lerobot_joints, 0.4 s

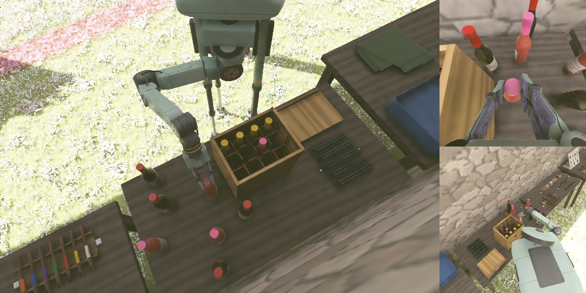R joints 73 89 -67 120 -91 76 20, 739 -35 975, 52 29 -81, 47 -88 -1, 29. Torso joints 614. Base. Camera 960 98 1860, -38 -10 -92, -12 99 -6
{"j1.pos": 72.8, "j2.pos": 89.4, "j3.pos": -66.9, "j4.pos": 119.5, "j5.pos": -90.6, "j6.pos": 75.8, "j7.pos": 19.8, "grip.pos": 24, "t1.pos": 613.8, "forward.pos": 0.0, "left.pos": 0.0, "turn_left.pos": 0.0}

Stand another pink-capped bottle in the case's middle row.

{"j1.pos": 70.4, "j2.pos": 96.3, "j3.pos": -59.0, "j4.pos": 113.1, "j5.pos": -82.7, "j6.pos": 80.5, "j7.pos": 18.9, "grip.pos": 0, "t1.pos": 614.3, "forward.pos": 0.0, "left.pos": -0.1, "turn_left.pos": 0.0}
